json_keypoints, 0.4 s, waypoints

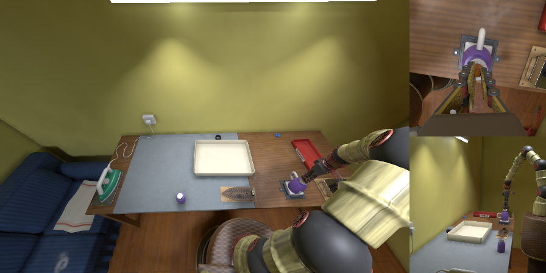R 415 -399 184, 3 1 -100, 30 -96 0, 10. Base. Camera 54 190 967, 64 4 -77, 5 -100 0
{"arm": {"points": [411.2, -400.2, 303.9, 410.8, -385.0, 184.0, 419.6, -413.4, 184.0]}, "base": [0.0, 0.0, 0.000]}

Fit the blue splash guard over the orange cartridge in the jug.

{"arm": {"points": [409.8, -398.8, 303.0, 405.5, -371.8, 183.1, 421.4, -423.4, 183.0]}, "base": [0.0, 0.1, 0.000]}
